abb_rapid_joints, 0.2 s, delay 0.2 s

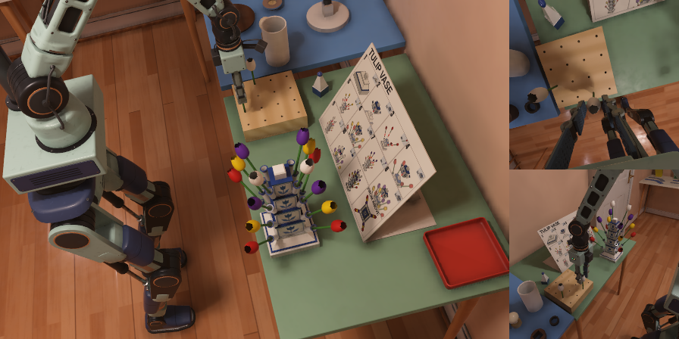R joints -19 40 -1 112 2 28 17, 459 145 94, 0 1 -100, 0 -100 -1, 38. Torso joints 412. Base. Camera 437 -905 1212, 1 57 -82, 97 -20 -13
MoveAbsJ [-18.9,39.5,-0.6,112.3,1.7,27.9,16.8], vmax, fine, tool0;
g_MoveTo 37.9;
Set_torso [411.7];
Set_base [0.0,0.0,0.0];

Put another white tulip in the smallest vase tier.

MoveAbsJ [-18.9,39.8,-0.6,112.2,1.7,27.6,16.8], vmax, fine, tool0;
g_MoveTo 21.9;
